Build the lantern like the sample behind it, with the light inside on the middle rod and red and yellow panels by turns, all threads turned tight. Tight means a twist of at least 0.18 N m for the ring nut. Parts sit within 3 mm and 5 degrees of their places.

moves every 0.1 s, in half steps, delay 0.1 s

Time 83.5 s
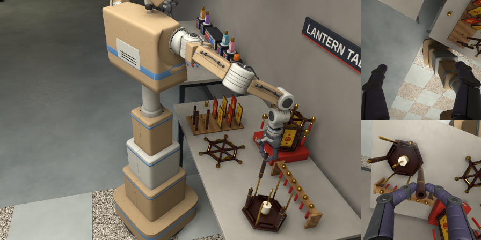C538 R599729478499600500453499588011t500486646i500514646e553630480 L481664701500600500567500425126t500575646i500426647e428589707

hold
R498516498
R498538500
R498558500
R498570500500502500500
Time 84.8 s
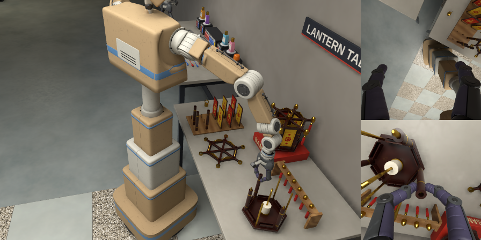C538 R599765478499600500454499589011t500486646i500514646e568649498 L481664701500600500567500425126t500575646i500426647e428589707

R496514501
hold
R496496501500500500500
hold
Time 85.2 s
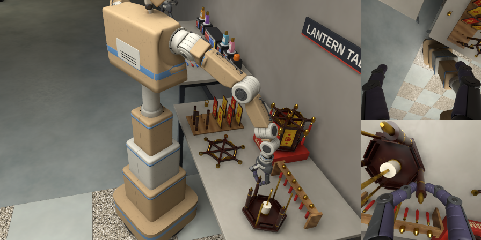C538 R599769478499600500454500589011t500486646i500514646e567654500 L481664701500600500567500425126t500575646i500426647e428589707

Ri500484494
Rt500509497i500488496
Rt500503499i500496499
Rt500499500i500501500
Rt500497500i500503500
Rt500495500i500505500
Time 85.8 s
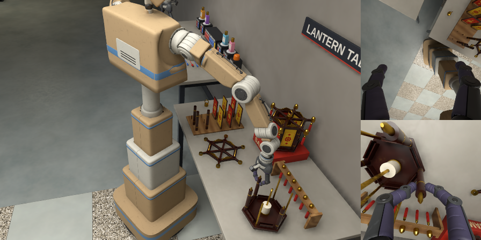C538 R599769478499600500454499589014t500484646i500515647e567654500 L481664701500600500567500425126t500575646i500426647e428589707

Rt500492500i500508500
Rt500494500i500506500
Rt500497500
hold
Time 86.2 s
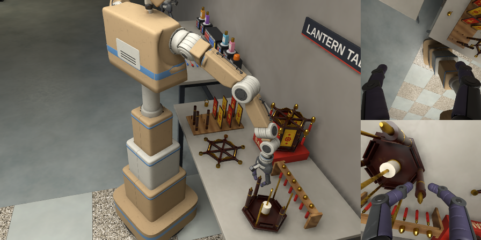C538 R599769478499600500454499589029t500476646i500522647e567654500 L481664701500600500567500425126t500575646i500426647e428589707

hold
R498492498
R498472498
R498446500t500497500i500504500
R498416500
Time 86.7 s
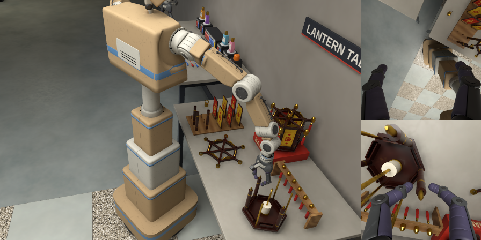C538 R599766478499600500454499589029t500476646i500522647e568652499 L481664701500600500567500425126t500575646i500426647e428589707

R495396503
R488388513500496502500
R483386526500492502500
R473400548500492502500
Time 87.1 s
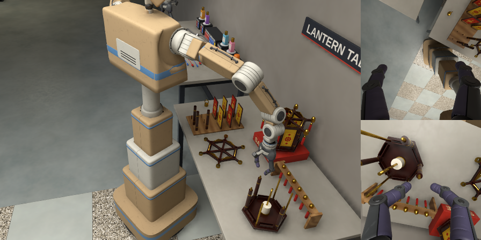C538 R598746480499600500453500588036t500474646i500526647e563634488 L481664701500600500567500425126t500575646i500426647e428589707

R465416569500492502500e456456466
R459442586500492500500
R453464598500492500500
R450484604500492502500
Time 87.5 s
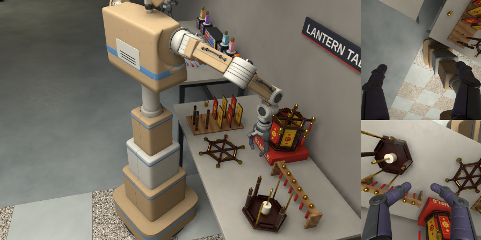C538 R591731495500600500448500585036t500474646i500526647e553625480 L481664701500600500567500425126t500575646i500426647e428589707

R448494605500494502500
R448498605502494502500
R446500605502494502500
R446500605502494502500
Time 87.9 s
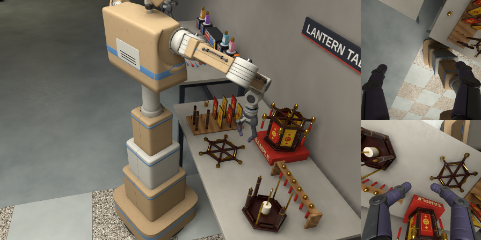C538 R581730516499600500443500582036t500474646i500526647e556626482 L481664701499600500567500425126t500575646i500426647e429589707

R446500605500494500500
R448498605500494500500
R448498603500494500500
R448500605500494500500e566542590
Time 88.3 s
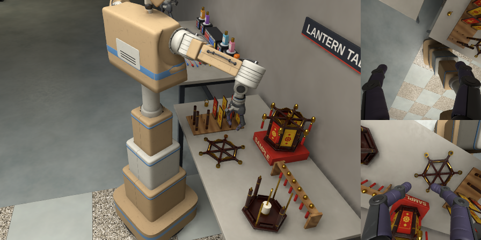C538 R571731539499600500440500580036t500474646i500526647e566632491 L481664701500600500567500425126t500575646i500426647e428589707

R448500603500494500500e565538605
R448498605500494500500e560536620
R446498603500494502500e549524637
R446498605500494502500e540506651
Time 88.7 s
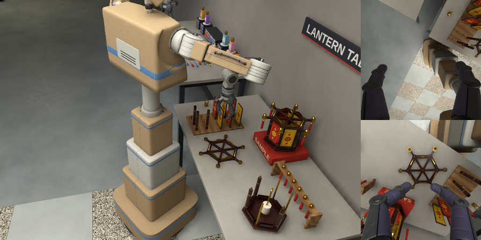C538 R561731560500600500436500577036t500474646i500526647e579641513 L481664701500600500567500425126t500575646i500426647e428589707

R446500605500494500500e528488664
R448500603500494500500e509476662
R448498603500494500500e491474655
R448498603500494500500
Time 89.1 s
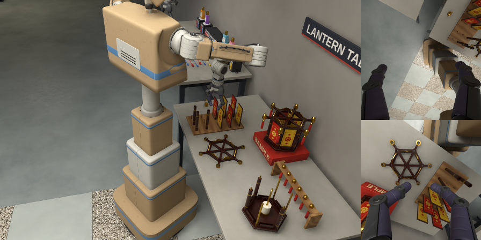C538 R551732582500600499433500574036t500474646i500526647e585640545 L481664701500600500567500425126t500575646i500426647e428589707

R446500603500494500500
R446502605502494502500e455492616
R448506603502494502500e448492605
R451520598502492500500e443506591
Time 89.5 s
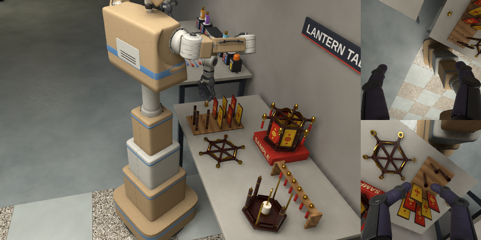C538 R541732604500600499430500571036t500474646i500526647e578638573 L481664701500600500567500425126t500575646i500426647e428589707

R453538589502492500500
R459560580502492500500
R468578564502492500500
R476596544502492500500
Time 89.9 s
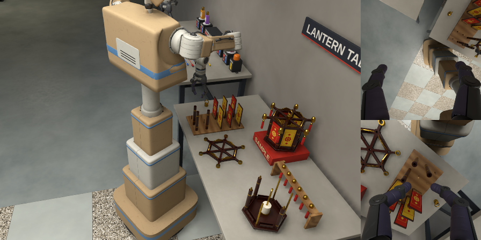C538 R532742623500600499426500567036t500474646i500526647e565643590 L481664701500600500567500425126t500575646i500426647e428589707

R487604525502492500500
R494600509
R498588500504496499500
R501568496
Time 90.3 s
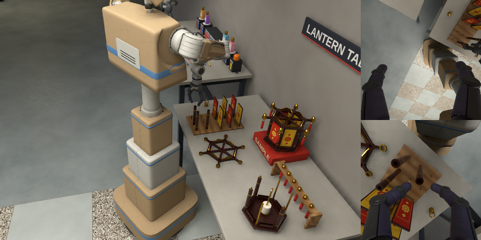C538 R529763629500600499423500564036t500474646i500526647e553657595 L481664701500600500567500425126t500575646i500426647e428589707

R503546493
R501524494
hold
hold
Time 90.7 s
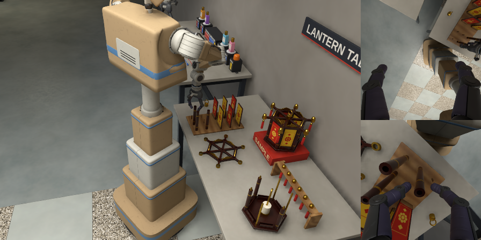C538 R529772629500600500423500563036t500474646i500526647e549664594 L481664701500600500567500425126t500575646i500426647e428589707

hold
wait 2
R503498493
hold
hold
